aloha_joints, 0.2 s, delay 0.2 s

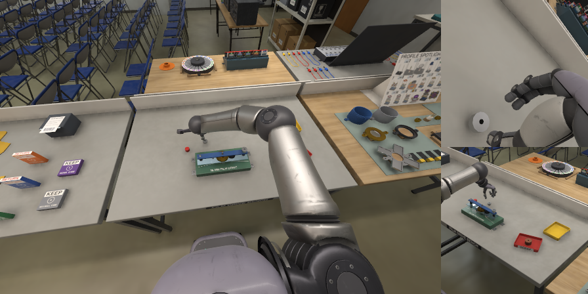R joints 100 8 51 74 68 55 -83, 611 4 870, 0 -1 -100, 96 -27 0, 38, tips 12 14 104, 20 64 105, 6 65 105, -8 34 55. Torso joints 788. Base. Head -8 55. Camera 123 -11 1450, 57 -8 -82, -14 -99 0
[1.741, 0.136, 0.897, 1.285, 1.190, 0.961, -1.450, 0.47, 0.012, 0.014, 0.104, 0.020, 0.064, 0.105, 0.006, 0.065, 0.105, -0.008, 0.034, 0.055, 0.788, 0.000, 0.000, 0.000, -0.138, 0.960]

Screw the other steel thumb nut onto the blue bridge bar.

[1.698, 0.172, 0.867, 1.281, 1.122, 0.769, -1.596, 0.47, 0.012, 0.013, 0.104, 0.020, 0.064, 0.105, 0.006, 0.065, 0.105, -0.008, 0.034, 0.055, 0.788, 0.000, 0.000, 0.000, -0.137, 0.958]
